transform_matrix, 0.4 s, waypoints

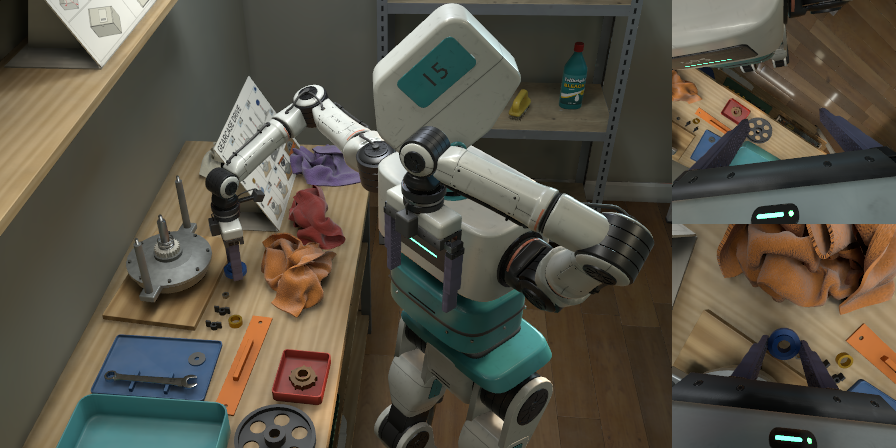R 294 -524 54, 0 0 -100, 33 95 0, 57. L 271 139 447, 0 0 -100, 0 100 0, 128. Base. Camera 951 866 1330, -46 -65 -61, -80 60 -4
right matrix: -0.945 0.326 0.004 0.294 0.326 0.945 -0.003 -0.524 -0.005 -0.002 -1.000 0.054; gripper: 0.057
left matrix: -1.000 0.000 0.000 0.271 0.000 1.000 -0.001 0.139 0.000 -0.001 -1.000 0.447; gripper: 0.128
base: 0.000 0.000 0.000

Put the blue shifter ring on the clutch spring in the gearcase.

right matrix: -0.945 0.326 0.000 0.309 0.326 0.945 0.000 -0.538 0.000 -0.001 -1.000 0.121; gripper: 0.048
left matrix: -1.000 0.000 0.000 0.272 0.000 1.000 -0.001 0.139 0.000 -0.001 -1.000 0.447
